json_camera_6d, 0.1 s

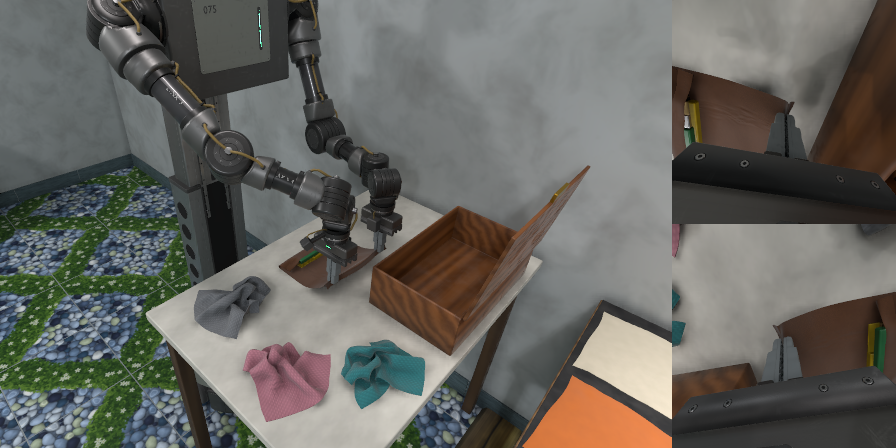R -8 140 1128, -6 86 50, -73 -38 57, 2. L 125 66 1244, -1 84 55, 73 38 -57, 2. Base. Camera 822, 4 -82 -57
{"right": {"position": [-0.008, 0.140, 1.128], "rotation": [-0.677, 0.338, -0.653, -0.733, -0.378, 0.565], "gripper": 0.002}, "left": {"position": [0.125, 0.066, 1.244], "rotation": [0.681, -0.396, 0.616, 0.732, 0.378, -0.566], "gripper": 0.002}, "base": [0.000, 0.000, 0.000]}

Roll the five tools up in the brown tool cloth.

{"right": {"position": [-0.015, 0.116, 1.121], "rotation": [-0.678, 0.336, -0.653, -0.733, -0.364, 0.574], "gripper": 0.005}, "left": {"position": [0.117, 0.042, 1.237], "rotation": [0.681, -0.393, 0.618, 0.732, 0.365, -0.575], "gripper": 0.000}, "base": [0.000, 0.000, 0.001]}
